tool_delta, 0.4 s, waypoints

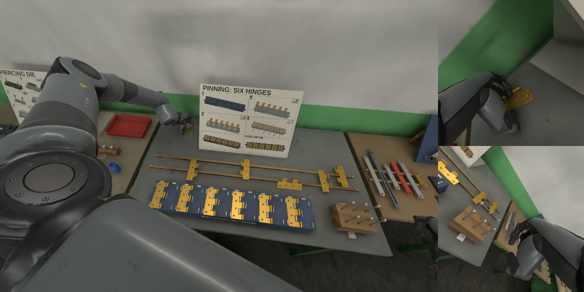R 538 497 56, 32 94 -9, 27 0 96, 6, tips 17 30 108, 25 62 109, 6 44 75, -13 41 66. L -184 676 614, -5 100 3, -23 2 -97, 16, tips 18 -23 107, 26 -68 109, 6 -44 74, -13 -40 66. Base. Head 26 54. Camera 676, 0 81 59, 100 0 0

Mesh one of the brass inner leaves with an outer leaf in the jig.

R500500500500500500499t500500500i501500500m500500500r500500500 L500500502500500500492t500495500i500505500m500500500r500500499 B500500500
